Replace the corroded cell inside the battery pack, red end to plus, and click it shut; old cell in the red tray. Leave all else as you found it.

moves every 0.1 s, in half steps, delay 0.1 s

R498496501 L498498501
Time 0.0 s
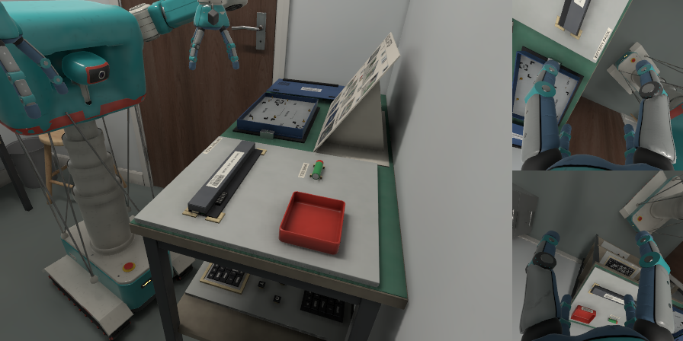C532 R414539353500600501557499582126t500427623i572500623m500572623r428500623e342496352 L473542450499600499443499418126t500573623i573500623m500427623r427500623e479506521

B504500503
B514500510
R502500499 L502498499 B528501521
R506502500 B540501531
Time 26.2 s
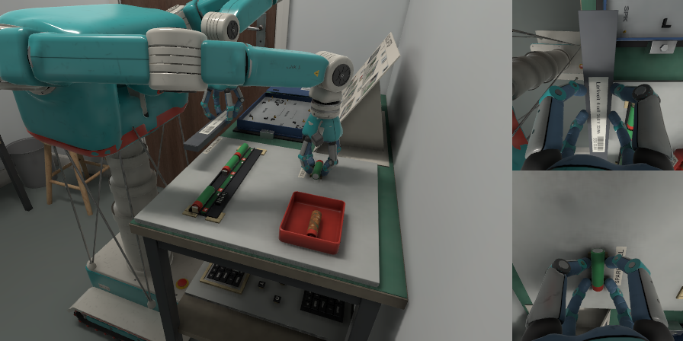C532 R539590401503600499455502589030t500480624i522500624m500524624r478500624e469528376 L479577444499600500589501545047t500532623i529500622m500471622r467500623e510500506

Rt500506496i492500496m500489495r507500496 Lt499468484i465509478m491534479r544508472
Rt500511492i485500490m500481490r512500492 Lt499468484i465509479m491534479r544508472
Rt500515491i479500487m500475487r517500489 Lt499468484i465509479m491534479r544508472
Ri481500489r515500492 Lt499468484i465509479m491534479r544509472
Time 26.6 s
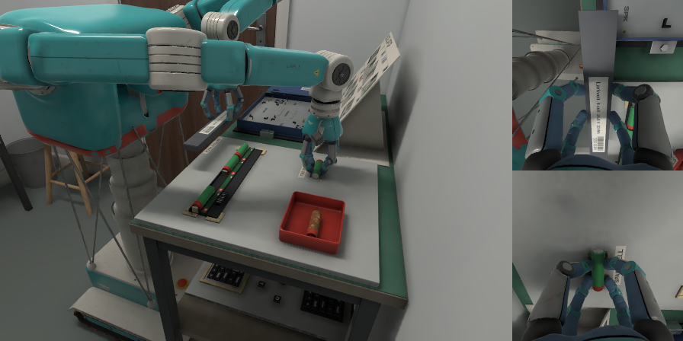C532 R539590401503600499455502589027t500483623i519500624m500523624r483500623e469528376 L479577444499600500589501545047t500532623i529500622m500471622r467500623e510500506

Rt500513494m500476488r515500492 Lt499468484i465510479m491534479r544509472
Rm500477489 Lt499468484i465510479m491534479r544509472
Lt499468484i465510479m491534479r544509472
Lt499468484i465510479m491534479r544509472
Lt499468484i465510479m491534479r544509472
R497492499 Lt499468484i465510479m491534479r544509472
R496480500i481501490m501477488r515501492 Lt499468484i465510479m491534479r544509472
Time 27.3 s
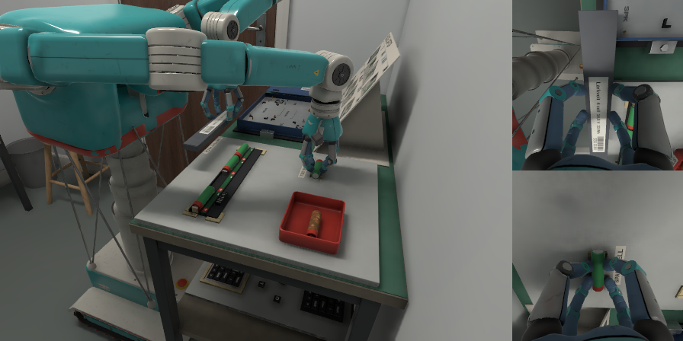C532 R539590401503600500455502589026t500484623i518500623m500523624r483500622e469528376 L479577444499600500589501545047t500532623i529500622m500471622r467500623e510500506

R494472500500504500500i481501490m501483491r515501493 Lt499468484i465510479m491534479r544509472
R489474500500512500500t500508496i487501494m501488495r509501496 Lt499468484i465510479m491534479r544509472
R487480499500524500500i487501494m501488495r509501496 Lt499468484i465510479m491534479r544509472
R485480495500538500500t500509496i486501493m501489495r509501496 Lt499468484i465510479m491534479r544509472
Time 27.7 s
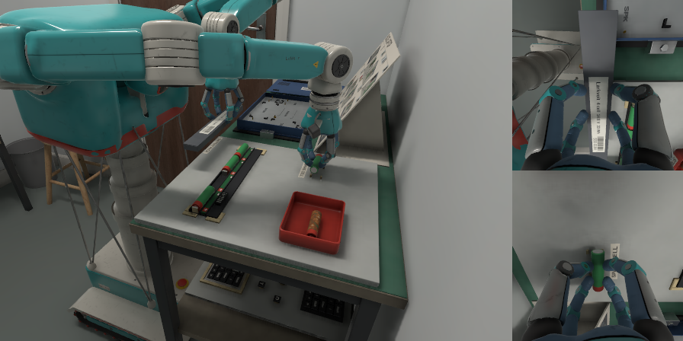C532 R537586401503600499461502592022t500484623i518500623m500519623r483500622e469525374 L479577444499600500589501545047t500532623i529500622m500471622r467500623e510500506

R479476496500550500500i486501493m501489495r509501496e487474475 Lt499468484i465510479m491534479r544509472
R470472495502560499500m501489495e486466467 Lt499468484i466510479m491534479r544509472
R462472492502568499500m501489495e481466460 Lt499468484i466510479m490534479r544509472
R459478491500574500500m502489495e480472461 Lt499468484i466510479m490533479r544509472
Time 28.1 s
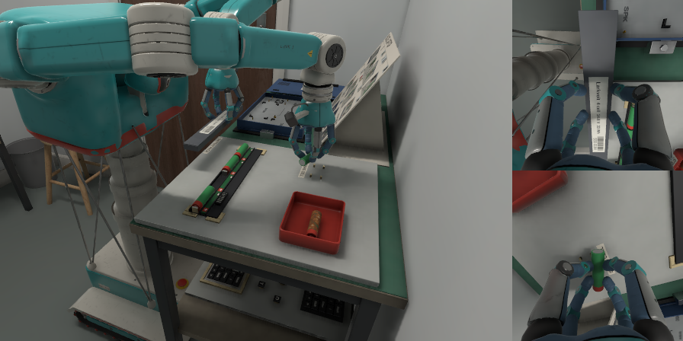C532 R532581399503600499499501600022t500484623i518500623m500519623r483500622e467520368 L479576444499600500589501545047t500532623i529500622m500471622r467500623e510500506

R458484492500576500500t500510495i485500492m502488494r510500495e481474465 Lt499468484i466510479m490533480r544509472
R458486492502576499500t500511494i483500491m502486493r512500494e479472465 Lt499468484i465510479m490534479r544509472
R455488490502576499500t500513493i481500490m502484492r514500493e477472466 Lt499468484i465510479m490534480r544509472
R454494489502576499500i480500489m502483491e478476468 Lt499468484i465510479m490534480r544509472
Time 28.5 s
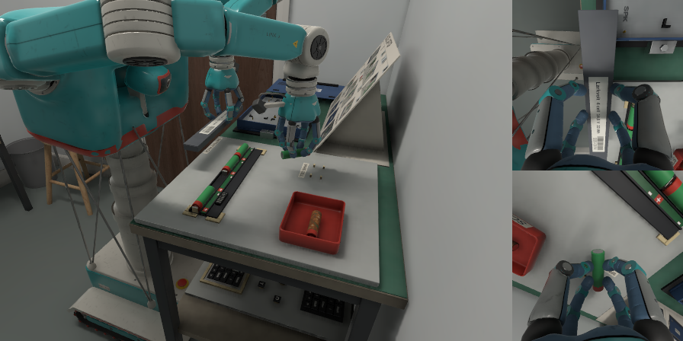C532 R523578397503600498553500585021t500484623i518500623m500519623r483500622e462513360 L479576444499600500589501545047t500532623i529500622m500471622r468500623e510500506

R455494490502576499500m502483491e477476471 Lt499468484i465510479m490534480r544509472
R452494489502576499500m502483491e475474471 Lt499468484i465510479m490534480r544509472
R452494489500576500500t500511494i482499490m502485492r512499493 Lt499468484i465510479m490534480r544509472
R452494489500576500500t500510495i484499492m502487494r511499495 Lt499468484i465510479m490534480r544509472
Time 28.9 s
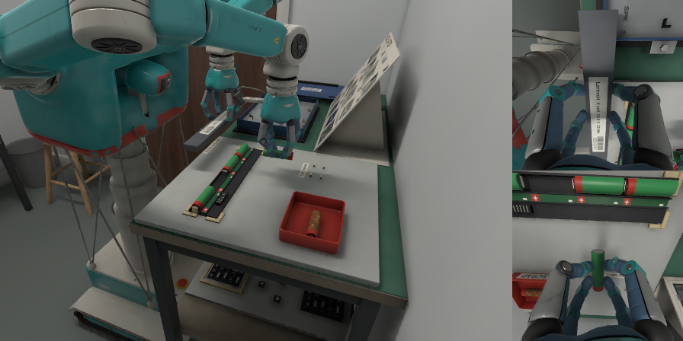C532 R513578394502600498591499542021t500484623i518500623m500519623r483500622e457508353 L479576444499600500589501545047t500532623i529500622m500471622r468500623e510500506

R452496489502576499500t500509496i486499492m502489495r508499496 Lt499468484i465510479m490534480r544509472
R452496489502576499500i485499492m502489495r508499496e473476477 Lt499468484i465510479m490534480r544509472
R452496489502576499500i485499492m502489495r508499496e473472481 Lt499468484i465510479m490534480r544509472
R453496491502576499500i485499492m502489495r508499496e471472482 Lt499468484i466510479m490534480r544509472
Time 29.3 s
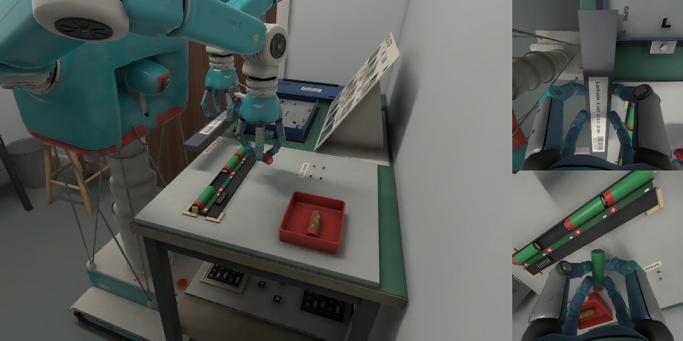C532 R503578392501600498599499487022t500484623i518500623m500519623r483500622e452503347 L479576444499600500589501545047t500532623i529500622m500471622r468500623e510500506

R455496490502576499500i485499492m502489495r508499496 Lt499468484i466510479m490534480r544509472
R455496490503576501500i485499492m502489495r508499496 Lt499468484i466510479m490534480r544509472
R458498492503574501500i485499492m502489495r508499496 Lt499468484i466510479m490534479r544509471
R462500492500570500500i485499492m502489495r508498497e477478492 Lt499468484i466510479m490533479r544509471
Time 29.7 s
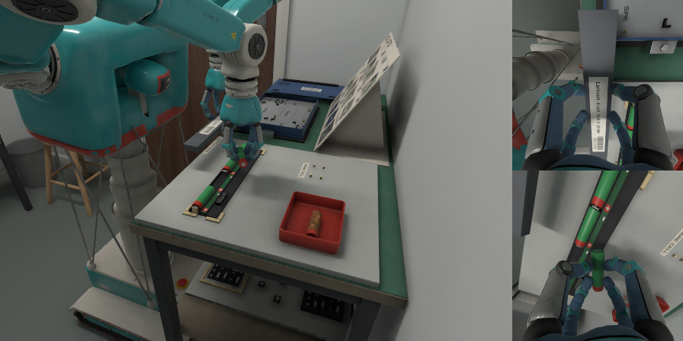C532 R493577389500600500576500435022t500484623i518500623m500519623r483500622e445497343 L479577444499600500589501545047t500532623i529500622m500471622r468500623e510500506

R461506490500558500500i485498492m502489495r508498497 Lt499468484i466510479m490533479r544509471
R452514489500540500500i485498492m503490495r508498497 Lt499468484i466510480m490533480r544509472
R457520490500522500500i485498492m503490495r508498497 Lt499468484i466510480m490533480r544509472
R474522495t500510495i485498492m503490495r508498497 Lt499468484i466510480m490533480r544509472
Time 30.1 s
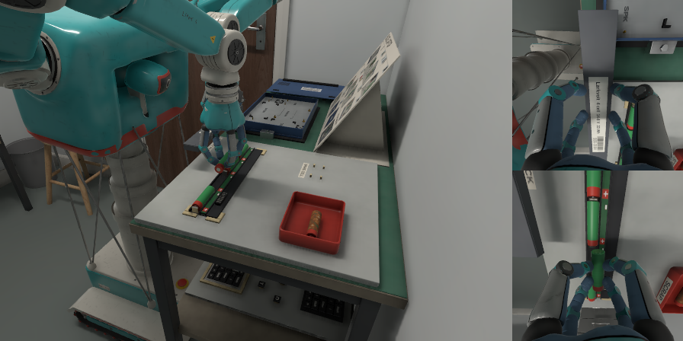C532 R484580387499600500547500412022t500484623i518500623m500519622r483500623e440494340 L479577444499600500589501545047t500532623i529500622m500471622r468500623e510500506

R491518499500502500500i484498492m503490496r508498497 Lt499468484i466510480m490533480r544509472
R496510500i484498492m503490496r507498497 Lt499468484i466510480m490533480r544509472
R497502499i484498492m503490496r507498497 Lt499468484i466510480m490533480r544509472
Ri484498491m503490495r507498496 Lt499468484i466510480m490533480r544509472
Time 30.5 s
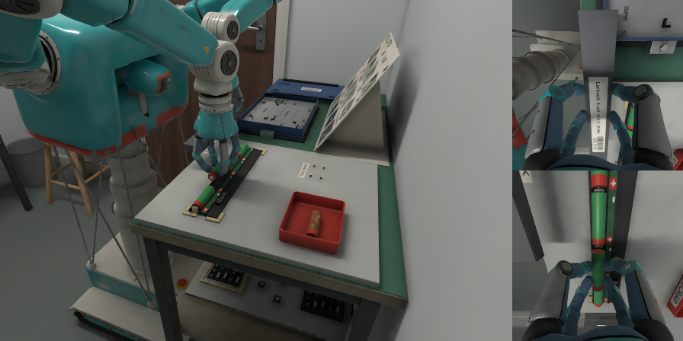C532 R482584387499600500545500411022t500484623i518500623m500519623r483500623e440495339 L479577444499600500589501545047t500532623i529500622m500471622r468500623e510500506

Ri484498491m503490495r507498496 Lt499468484i466510480m490533480r544509472
Ri484498491m503490496r507498497 Lt499468484i466510480m490533480r544509472
Ri484498491m503490496r507497497 Lt499468484i466510480m490533480r544509472
R498498501i484498491m503490496r507497497 Lt499468484i466510480m490533480r544509472
Ri484497491m503490496r507497497 Lt499468484i466510480m490533480r544509472
Ri484497491m503491496r507497497 Lt499468484i466510480m490533480r544509472
Ri484497491m503491496r507497497 Lt499468484i466510480m490533480r544509472
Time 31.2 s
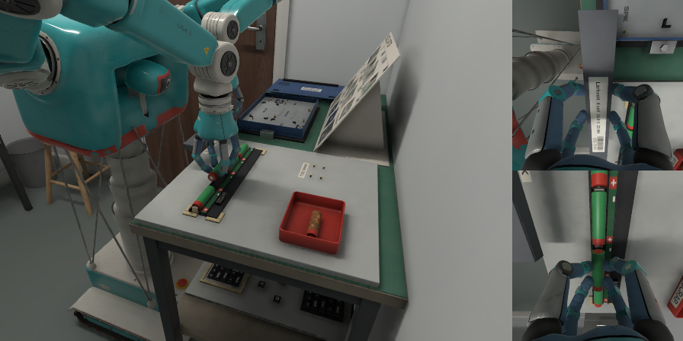C532 R482584386499600500545500411022t500484623i518500623m500519622r483500622e440495339 L479577444499600500589501545047t500532623i529500622m500471622r468500623e510500506

R497498499501500497500i483497491m503491496r507497497 Lt499468484i466510480m490533480r544509472
R498502496507502495500i483497491m503491496r507497497 Lt499468484i466510480m490533480r544509472
R498506494511502495500i483497491m503491496r507497497 Lt499468484i466510480m490533480r544509472
R498506496511500495500i483497491m503491496r506497497 Lt499468484i466510480m490533480r544509472
R497506499509500496500i483497491m503491496r506497497 Lt499468484i466510480m490533480r544509471
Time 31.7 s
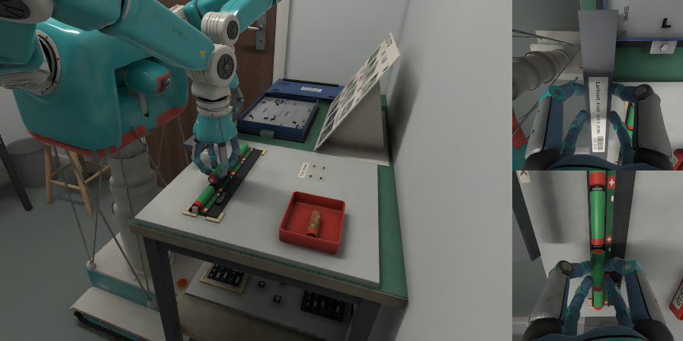C532 R482585386502600504544503410022t500484623i518500623m500519622r483500622e438497336 L479577444499600500589501545047t500532623i529500622m500471622r468500623e510500506

R497506499507500497500i483497491m503491497r506497498 Lt499468484i466510480m490533480r544509471
R497506499506500498500i483497491m503491497r506497498 Lt499468484i466510480m490533480r544509471
R497504499i483497491m503491497r506497498 Lt499468484i466510480m490533480r544509471
R499504498i483497491m503491496r506497498 Lt499468484i466510480m490533480r544509471
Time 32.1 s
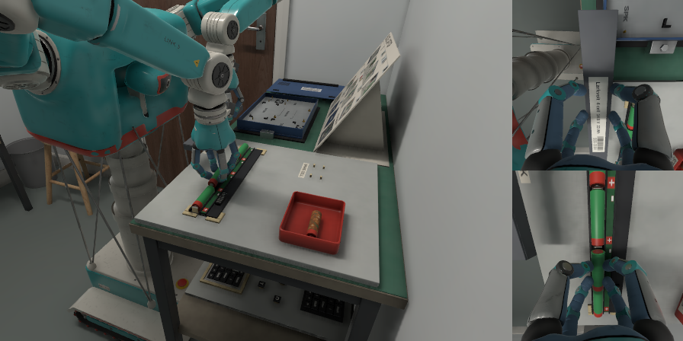C532 R482587386504599510545507411022t500484623i518500623m500519623r483500623e436499333 L479577444499600500589501545047t500532623i529500622m500471622r468500623e510500506

R500504500496500502500i483497491m503492496r506496497 Lt499468484i466510480m490533480r544509471
R499504503493500503500t501511495i483497491m503492496r506496497 Lt499468484i466510480m490533481r544509472
R500502504490500502500i483497490m503492496r506496497 Lt499468484i466510480m490533481r544509472
R500502504488500503500t501510495i484497491m503492496r506496497 Lt499468484i466510480m490533480r544509471
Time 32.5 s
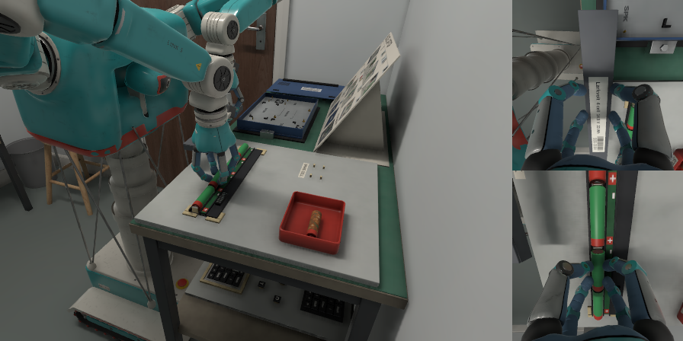C532 R482589385503600508544506411022t500484623i518500623m500519623r483500623e438499335 L479577444499600500589501545047t500532623i529500622m500471622r468500623e510500506

R500502504488500503500t501510495i484497491m503492496r506496497 Lt499468484i466510480m489533480r544509471
R499504503493500503500t501510495i484497491m503492497r506496498e516494517 Lt499468484i466510480m489533480r544509471
R498504501t501510495i484497491m503492497r506496498 Lt499468484i466510480m489533481r544509472
R498496501i483497490m504491496r507496497 Lt499468484i466510480m489533481r544509472
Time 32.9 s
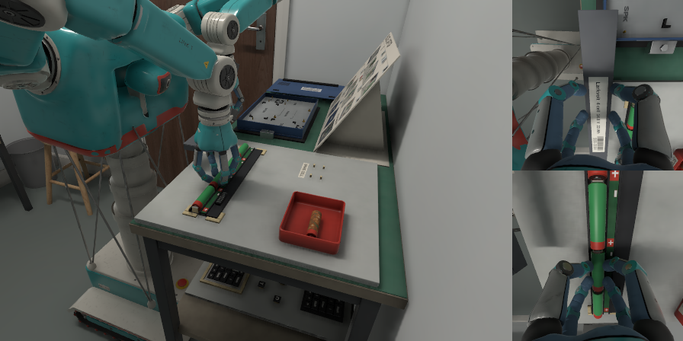C532 R482590386501600500545500410022t500484623i518500623m500519622r483500622e441498339 L479577444499600500589501545047t500532623i529500622m500471622r468500623e510500506

Rt501512494i481496490m504489495r509496496 Lt499468484i466510480m489533480r544509471
Rt501512494i482496490m504489495r509496496 Lt499468484i466510480m489533480r544509471
Rt501512494i482496490m504489495r509496496 Lt499468484i466510480m489533480r544509471
Rt501512494i482496490m504489495r509496496 Lt499468484i466510480m489533481r544509472
Rt501512494i482496490m504489495r509496496 Lt499468484i466510480m489533481r544509472
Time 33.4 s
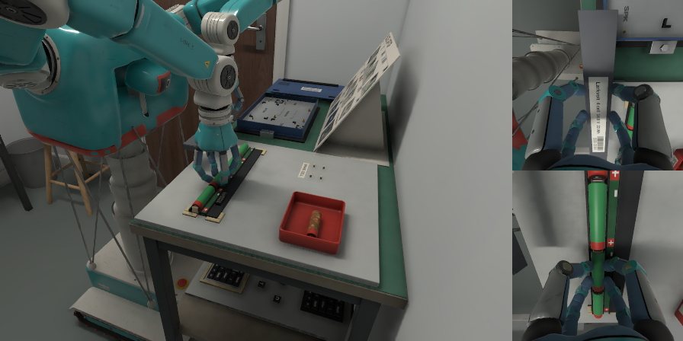C532 R482590386500600500544500410022t500484623i518500623m500519622r483500622e441498339 L479577444499600500589501545047t500532623i529500622m500471622r468500623e510500506

Rt501511494i483498490m503490495r508497496 Lt499468484i466510480m489533480r544509471
R498498501t500505497i491498496m502495498r504498498 Lt499468484i466510480m489533480r544509471
Rt500499500i501500500m500501500r499500500 Lt499468484i466510480m489533480r544509471
Rt500498500i502500500m500502500r498500500 Lt499468484i466510480m489533481r544509472
Rt500498500i503500500m500503500r497500500 Lt499468484i466510480m489533481r544509471
Rt500497500i503500500m500504500r496500500 Lt499468484i466510480m489533481r544509471
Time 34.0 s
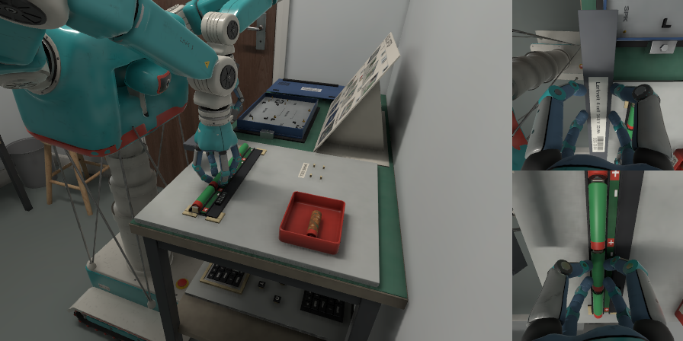C532 R482590386500600500544500410025t500482623i520500623m500520622r482500622e441498339 L479577444499600500589501545047t500532623i529500622m500471622r468500623e510500506

Rt500494500i505500500m500505500r495500500 Lt499468484i466510480m489533481r544509471
Rt500494500 Lt499468484i466510480m489533481r544509471
Rt500496500i502500500m500501500 Lt499468484i466510480m489533481r544509471
R500490500m500500501r498500501 Lt499468484i466510480m489533481r544509471
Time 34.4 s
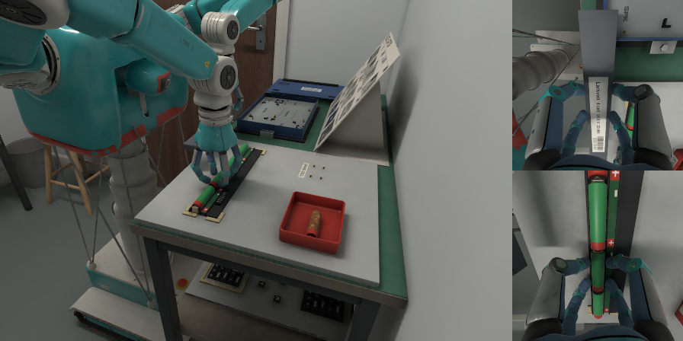C532 R482590386500600500544500410036t500476623i525500623m500525622r477500622e441498339 L479577444499600500589501545047t500532623i529500622m500471622r468500623e510500506

R498478501 Lt499468484i466510480m489533481r544509471
R497470497 Lt499468484i466510480m489533481r544509471
R496468495 Lt499468484i466510480m489533481r544509471
R494460490 Lt499468484i466510480m489533481r544509471
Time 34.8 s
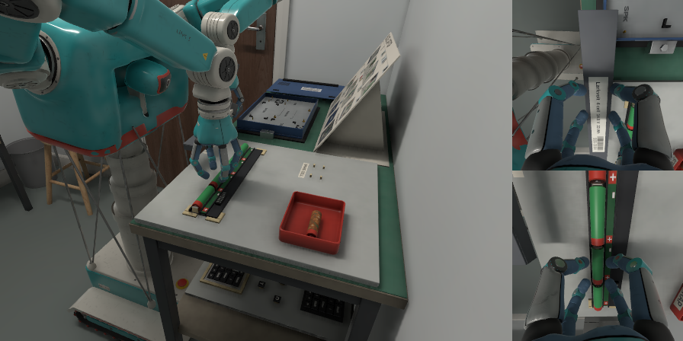C532 R482585386501600500544500410036t500475623i525500623m500525623r475500623e440496338 L479577444499600500589501545047t500532623i529500622m500471622r468500623e510500506

R492450486t500499500i501500500m500501500r499500500 Lt499468484i466510480m489533481r544509471
R485448469t500493500i507500500m500507500r493500500 L501498487t499468484i466510480m489533481r544509471
R476454447 L502498462t499468484i466510480m489533481r544509471
R468466427 L505498439t499468484i466510480m489533481r544509471
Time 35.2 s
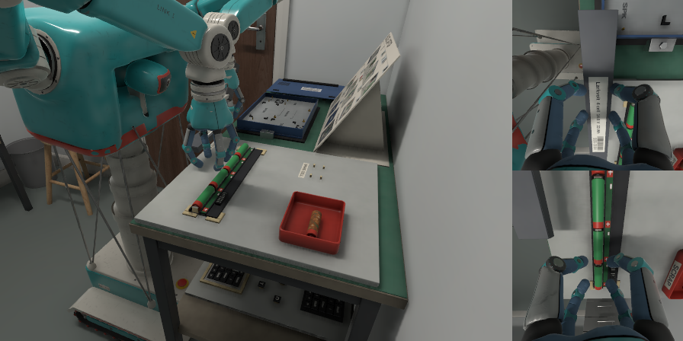C532 R480576380501600500544500410043t500471623i528500623m500528623r472500623e433493335 L479577442499600500589501545047t500532623i529500622m500471622r468500623e510500505

R461478415 L508500425t499468484i466510480m489533481r544509471
R459486411e419508462 L510500418499500498500t499468484i466510480m489533481r544509471
R459488411 L509500412t499468484i466510480m489533481r544509471
R462488418 L512502413t499468484i466510480m489533481r544509471
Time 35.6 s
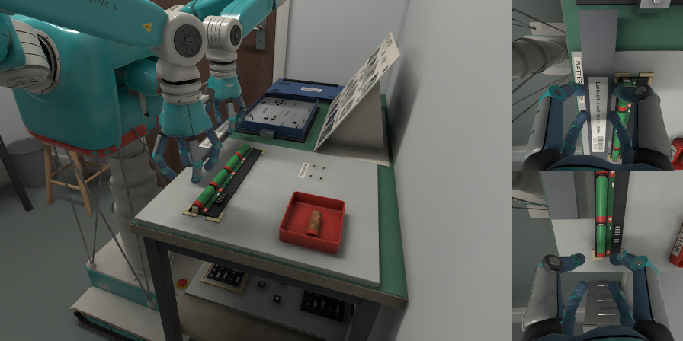C532 R472571362501600501544500410050t500468623i531500623m500531623r468500623e416494325 L481577425499600500589500545047t500532623i529500622m500471622r468500623e507504492

R466490428498500501500 L514504419t499468484i466510480m489533481r544509471
R472492442 L517506430t499468484i466510480m489533481r544509471
R479492455 L520508444t499468484i466510480m489533481r544509471
R485494469 L518510460t499468484i466510480m489533481r544509471
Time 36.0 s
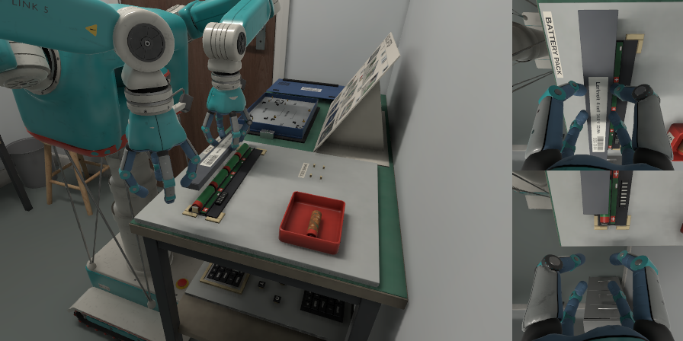C532 R466570347501600500545500411050t500468623i532500623m500532623r468500623e401497320 L485579408499600500589501545047t500532623i529500622m500471622r468500623e502509478

L517508473t499468484i466510480m489533481r544509471
L511504485t499468484i466510480m489533481r544509471
Lt499468484i466510480m489533481r544509471
Lt499468484i466510480m489533481r544509471
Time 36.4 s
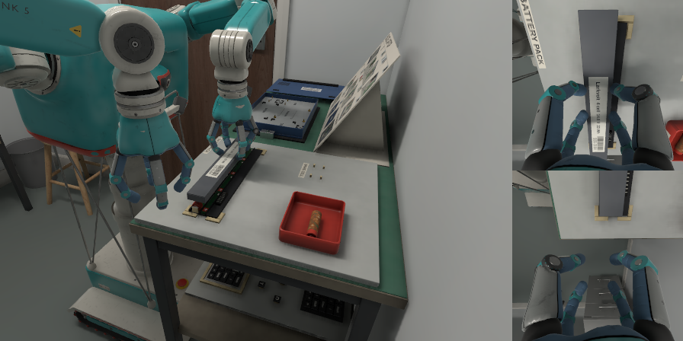C532 R465570344501600500545500410050t500468623i532500623m500532623r468500623e398499319 L488581403499600500589501545047t500532623i529500622m500471622r468500623e500512473

Lt499468484i466510480m489533481r544509471
Lt499468484i466510480m489533481r544509471
Lt499468484i466510480m489533481r544509471
Lt499468484i466510480m489533481r544509471
Lt499468484i466510480m489533481r544509471
Lt499468484i466510480m489533481r544509471
L498502501t499468484i466510480m489533481r544509471
L498508501499500498500t499468484i466510480m489533481r544509471
L496512502t499468484i466510480m489533481r544509471
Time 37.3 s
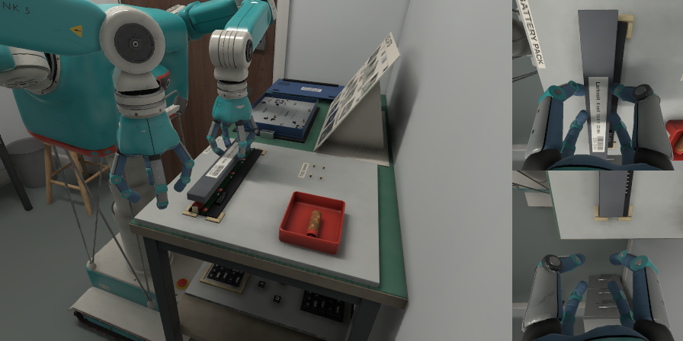C532 R465570344501600500545500410050t500468623i532500623m500532623r468500623e398499319 L488581403500600500589501545047t500532623i529500622m500471622r468500623e500513473

L496512502t499468483i466510480m489533481r544509471
L498510501t499468483i466510480m489533481r544509471
L498508501t499468484i466510480m489533481r544509471
L498508501t499468484i466510480m489533481r544509471
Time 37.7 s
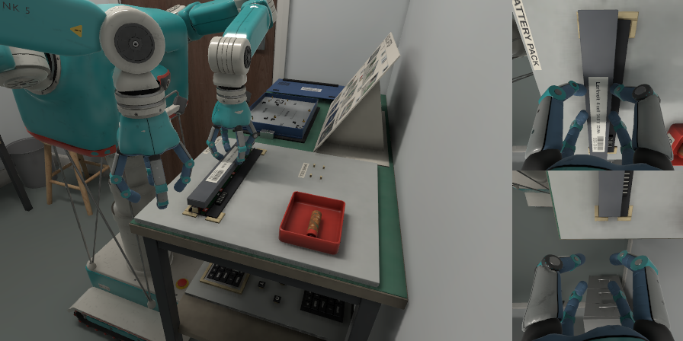C532 R465570344500600500545500410050t500468623i532500623m500532623r468500623e398499319 L488584403500600499589500545047t500531623i529500622m500471622r468500623e500514473

L498508501t499468484i466510480m489533481r544509471
L500508500t499468484i466510480m489533481r544509471
L500508500t499468484i466510480m489533481r544509471
L498506501t499468484i466510480m489533481r544509471
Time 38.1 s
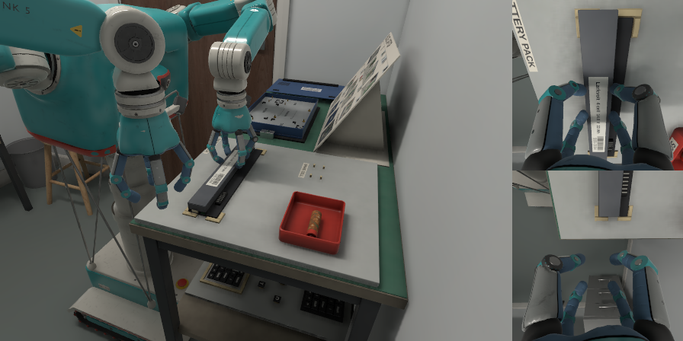C532 R465570344500600500545500410050t500468623i532500623m500532623r468500623e398499319 L488586403500600499589500545047t500531623i529500622m500471622r468500623e500515473

L498508501t499468484i466510480m489533481r544509471
L498512501t499468484i466510480m489533481r544509471
L498516501t499468484i466510480m489533481r544509471
L498518501t499468484i466510481m489533482r544509472
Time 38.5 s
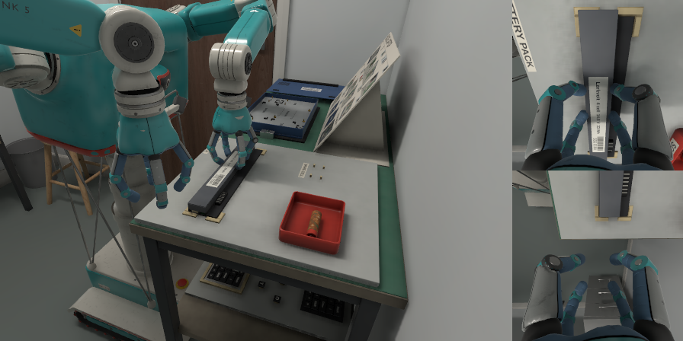C532 R464569344501600500545500410050t500468623i532500623m500532623r468500623e398499319 L488587403500600499589501545047t500531623i529500622m500471622r468500622e500516473

L498520501t500467482i458500473m500541473
L498518501
L498512501
L498506501
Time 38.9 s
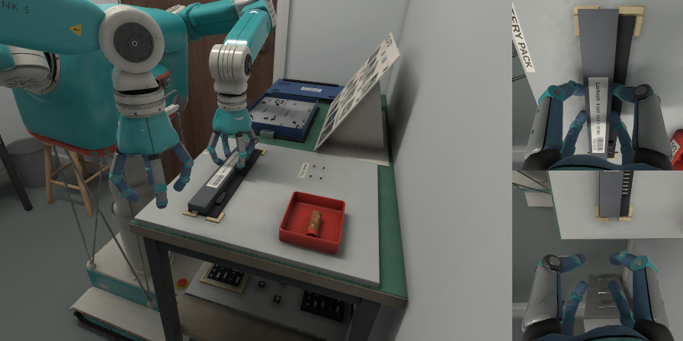C532 R464570344501600500545500410050t500468623i532500623m500532623r468500623e398499319 L488587403500600499589501546047t500531623i529500622m500471622r468500622e500516473

L498500501
L499494503
L498492501
L498490501
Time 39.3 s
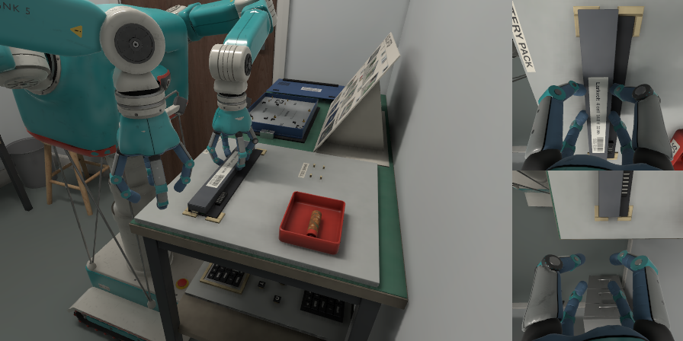C532 R465570344500600500545500410050t500468623i532500623m500532623r468500623e398499319 L488587403500600499589500545047t500531622i529500622m500471622r468500622e500516473

hold
hold
hold
hold
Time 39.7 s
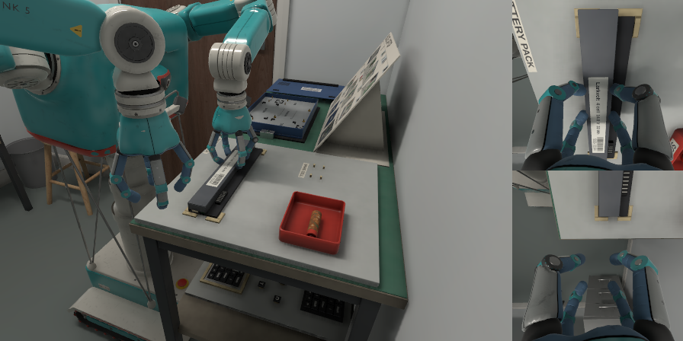C532 R465570344501600500545500410050t500468623i532500623m500532623r468500623e398499319 L488586403500600500589500545047t500531622i529500622m500471622r468500622e500515472

hold
hold
hold
hold
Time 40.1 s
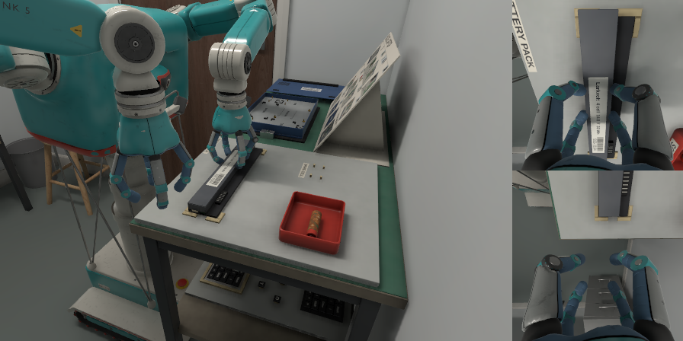C532 R465570344501600500545500410050t500468623i532500623m500532623r468500623e398499319 L488586403500600500589500545047t500531622i529500622m500471622r468500622e500515472

L498498501
Lt500474489i466500482m500534482r535500482
L498498501t500491497i487500496m500513496r514500496
Lt500501500i501500500m500499500r499500500
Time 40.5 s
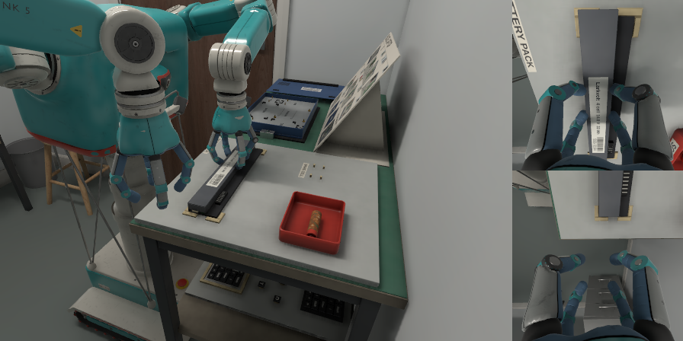C532 R465570344500600500545500410050t500468623i532500623m500532623r468500623e398499319 L488587403500600500589500545047t500531623i529500622m500471622r468500622e500515472

Lt500502500i502500500m500498500r498500500
Lt500502500i503500500m500497500r498500500
Lt500503500i503500500m500497500r497500500
Lt500505500i507500500m500493500r496500500
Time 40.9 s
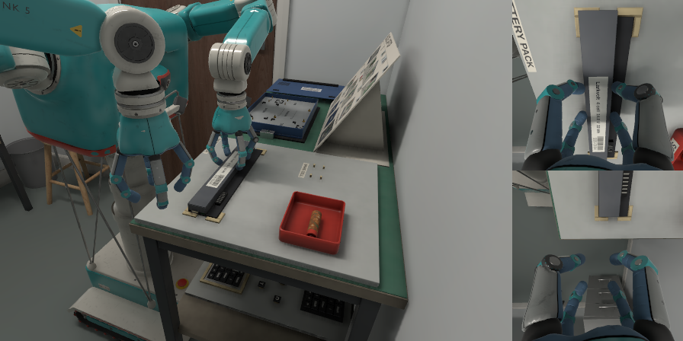C532 R465570344500600500545500410050t500468623i532500623m500532623r468500623e398499319 L488587403500600499589500545054t500535623i532500623m500468622r465500623e500515473

Lt500505500i508500500m500492500r495500500
Lt500502500i505500500m500495500r498500500
Li502500500
L498496501t500504500i505500500m500495500r496500500
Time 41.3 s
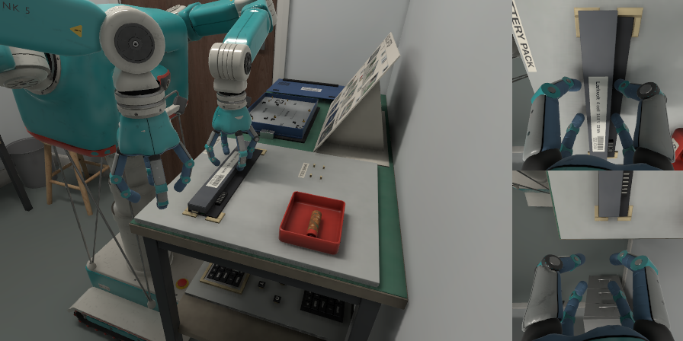C532 R465570344500600500545500410050t500468623i532500623m500532623r468500623e398499319 L488587403500600499589500545065t500540623i539500623m500461622r461500623e500515473

L498480501t500505500r495500500
L499462503
L496446510t500504500i504500500m500495500r495500500
L493438525
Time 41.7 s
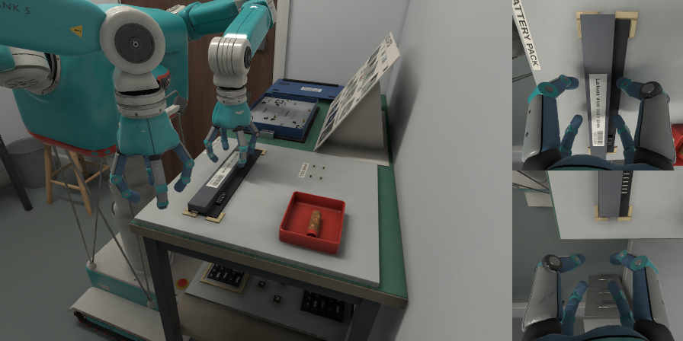C532 R465570344500600500545500410050t500468623i532500623m500532623r468500623e398499319 L488583403500600499589500545073t500544623i543500623m500457622r457500623e500513473

L489434546
L485440564
L485448569
L487458562
